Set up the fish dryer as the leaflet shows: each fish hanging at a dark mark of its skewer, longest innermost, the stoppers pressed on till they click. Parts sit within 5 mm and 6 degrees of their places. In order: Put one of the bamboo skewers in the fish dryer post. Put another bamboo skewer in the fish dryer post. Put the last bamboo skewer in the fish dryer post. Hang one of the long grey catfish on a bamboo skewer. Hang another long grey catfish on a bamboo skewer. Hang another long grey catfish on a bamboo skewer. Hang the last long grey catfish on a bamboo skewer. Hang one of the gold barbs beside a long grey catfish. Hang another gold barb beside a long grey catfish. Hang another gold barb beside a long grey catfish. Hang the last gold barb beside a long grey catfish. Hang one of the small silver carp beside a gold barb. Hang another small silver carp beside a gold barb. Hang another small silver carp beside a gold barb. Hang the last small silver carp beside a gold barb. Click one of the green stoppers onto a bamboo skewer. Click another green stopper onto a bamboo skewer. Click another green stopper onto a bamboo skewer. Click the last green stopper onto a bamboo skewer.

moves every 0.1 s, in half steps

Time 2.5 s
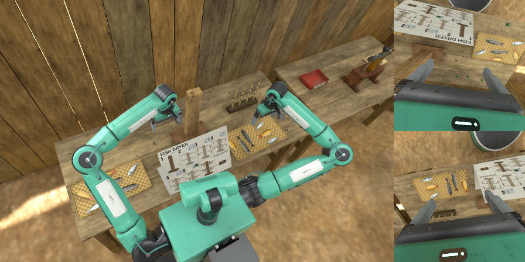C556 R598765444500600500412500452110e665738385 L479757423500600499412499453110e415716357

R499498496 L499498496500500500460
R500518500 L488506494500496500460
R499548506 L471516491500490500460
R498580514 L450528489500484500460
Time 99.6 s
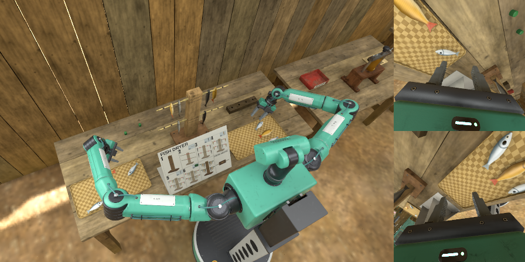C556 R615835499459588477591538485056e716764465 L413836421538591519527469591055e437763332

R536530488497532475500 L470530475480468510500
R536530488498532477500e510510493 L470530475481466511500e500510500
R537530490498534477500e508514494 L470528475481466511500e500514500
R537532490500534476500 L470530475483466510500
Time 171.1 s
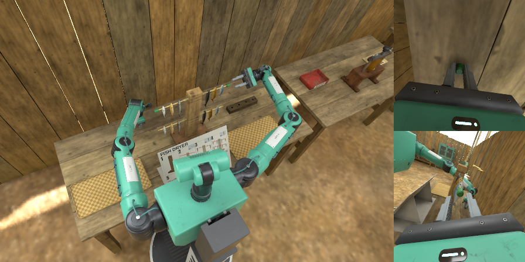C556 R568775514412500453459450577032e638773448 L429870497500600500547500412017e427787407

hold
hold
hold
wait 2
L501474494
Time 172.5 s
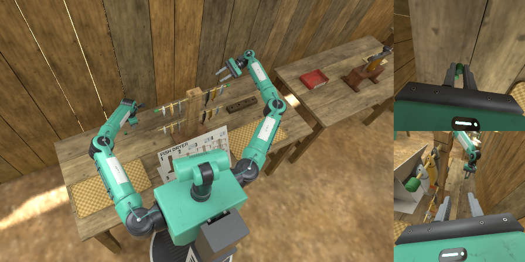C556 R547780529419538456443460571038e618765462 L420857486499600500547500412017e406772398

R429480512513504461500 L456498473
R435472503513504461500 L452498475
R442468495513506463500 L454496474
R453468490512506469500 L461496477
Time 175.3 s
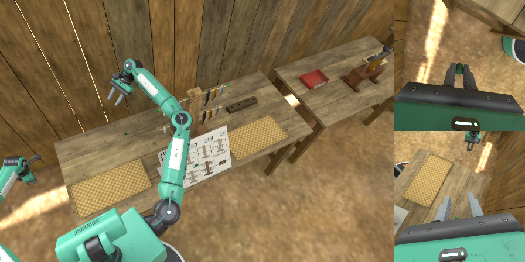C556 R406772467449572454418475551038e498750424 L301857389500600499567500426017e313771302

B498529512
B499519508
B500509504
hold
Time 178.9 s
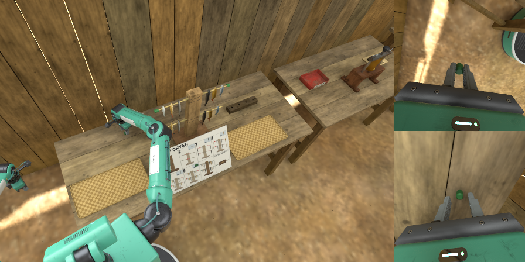C556 R407865480500600500422500563038e472771422 L292857379500600499569500427017e306771292

R502540499
R500522497500500500500
R502508496
hold
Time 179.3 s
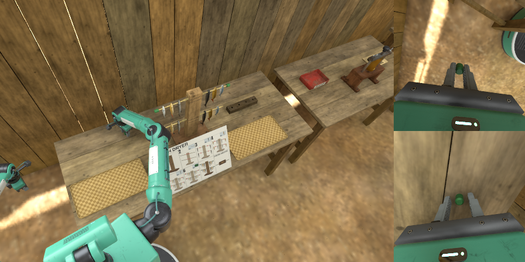C556 R407870480500600500422500563038e470775422 L292857379500600499569500427017e306771292

hold
R500498497
R500498497500500500462
hold
hold
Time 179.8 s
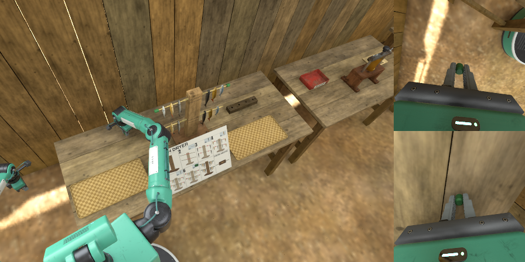C556 R407870480500600500422500563017e470775422 L292857379500600499569500427017e306771292

hold
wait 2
R500474497
R496450498 L500498497502500499500
R474430499498498504500 L502496496505498494500
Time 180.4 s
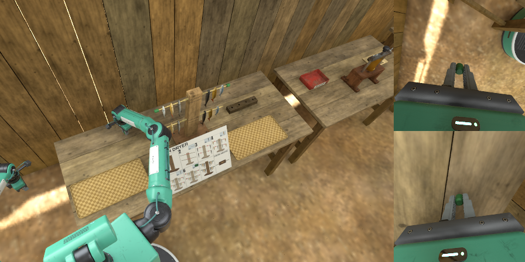C556 R407866480500600500422500563017e471773422 L292857379500600499569500427017e306771291

R452422498493494508500 L505496496512496489500
R439410495488492511500 L505496496515494484500
R441400494488490514500 L506494498517492480500
R453390490487490517500 L510492497519492479500
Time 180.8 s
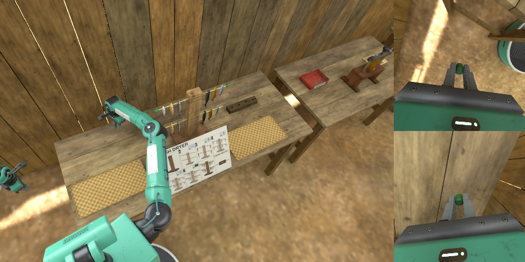C556 R397851480494600494420499559017e466768421 L293857379508599507571499430017e302773286

R465384483487488517500e485466496 L510492497521492477500
R482382476487488517500e499458498 L509492496521492475500
R493380473486488518500 L509492496521490475500
R505382469486490518500 L510492497520490476500
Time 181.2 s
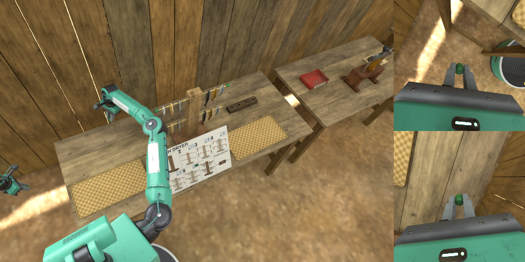C556 R391824476482597482415494552017e468759421 L295855379526593525575496435017e297777277

R515382469486490518500 L510490497518492474500
R522384466489490518500 L512490496518494474500
R527386466489490518500 L509490496518492474500
R528388464489488518500 L509488496518492474500
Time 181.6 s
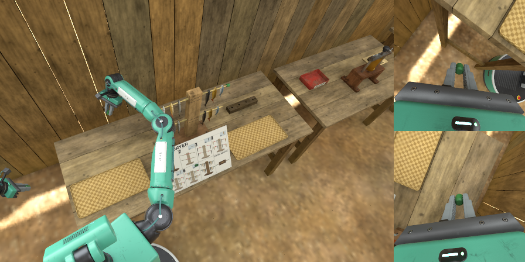C556 R395800470471592473413487547017e479753420 L297853379540583538578491438017e295784269

R527392466489490518500e528472494 L508488494518494474500
R518420474491492514500 L506492495514496482500
R511452485 L502496496507498490500
R504482492497498502500 L502496499
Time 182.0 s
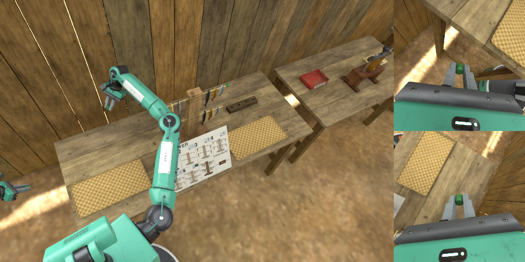C556 R399784465464587465412481543017e485748419 L298852378549574547579487440017e294789264

R502494496 L502498499500500497500
hold
hold
hold
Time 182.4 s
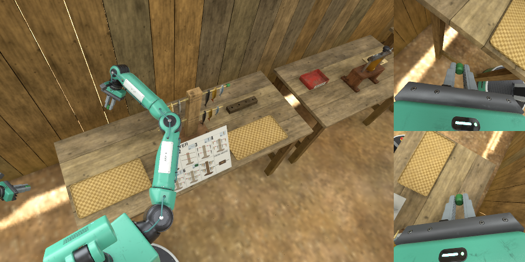C556 R399783465464586464412481543017e485748419 L298852378550573547578485440017e294790264

hold
hold
L499498498
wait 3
B500498499
B500491497
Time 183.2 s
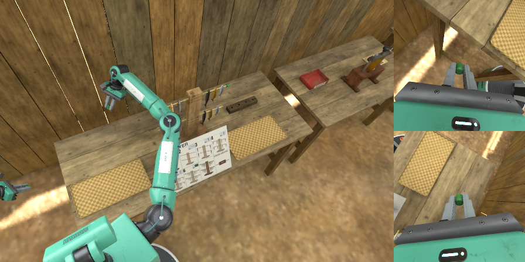C556 R400783465464586465412481543017e485748419 L298852379550573547578485440017e294790265

B501481493
B501470489
B501461484
B500452481
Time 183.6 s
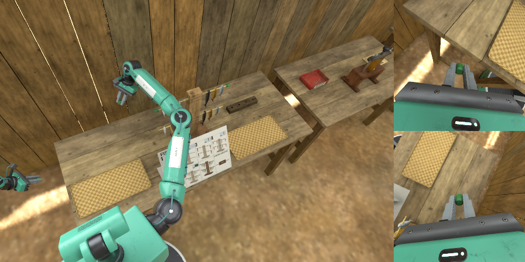C556 R416783476463586466413481546017e498748426 L312852394552572545576485437017e302790277

L504496499 B501445478
B501439476
B501434474
B500431472
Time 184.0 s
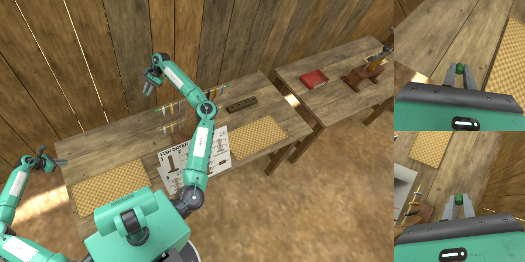C556 R450783496461586469417481552017e527748439 L340852421555573542571485432017e321790304

B500429471
B500429471
B501429472
B501432473
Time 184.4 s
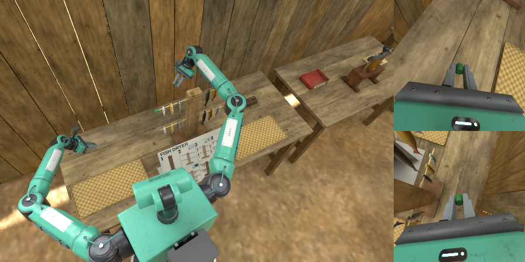C556 R491783515458586472421481559017e562748452 L375852449558573537566485426017e346790334

B501437475
B501443477
B501450480
B500458483
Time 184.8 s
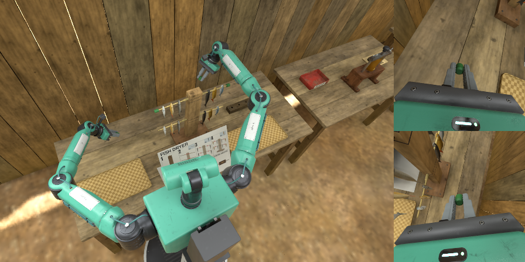C556 R520783527456586474425481563017e592748461 L401852468560573533561485422017e368790358

B500468487
B501478490
B501488495
hold
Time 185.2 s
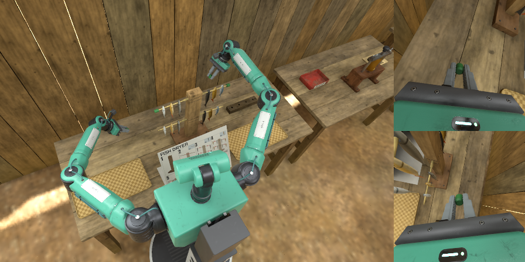C556 R535783532455586476427481565017e604748463 L414852476561573532559485420017e378790367

hold
hold
hold
hold
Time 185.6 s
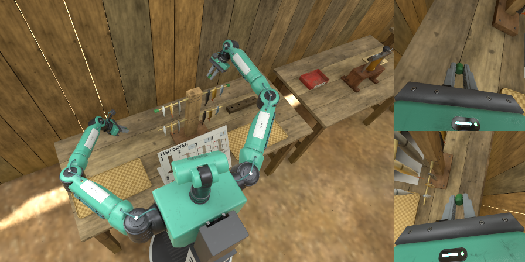C556 R534783531456586476427481565017e604748463 L413852476561573532559485421017e378790367

hold
hold
hold
R510510490497500510500 L515488489502498493500
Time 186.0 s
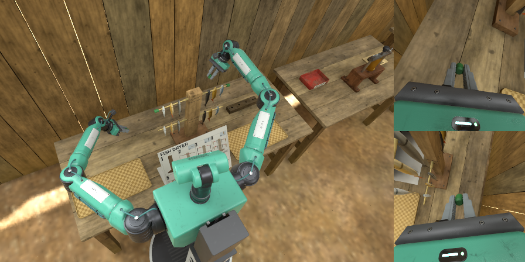C556 R535783532455586476427481565017e604748463 L414852476561572532559485421017e378790367

R523526483493498520500 L534476482505496484500
R536540478487496529500 L550466473507496475500
R541546475486496535500 L559460472508496470500
R543550474484496536500 L559462469509496469500
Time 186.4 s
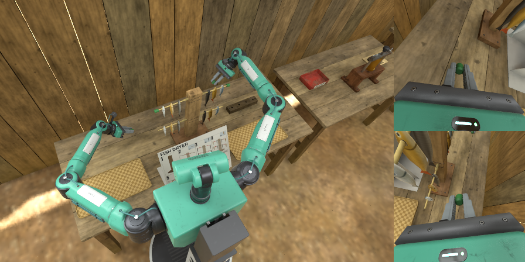C556 R542792528439572467431471566017e614757461 L424845471572559537558479422017e375793361

R543550474483498537500 L559460469509496469500
R543548474484498539500 L558458468508496467500
R543548474486498538500 L558458468508496467500
R543548471486496538500 L558458468508496467500
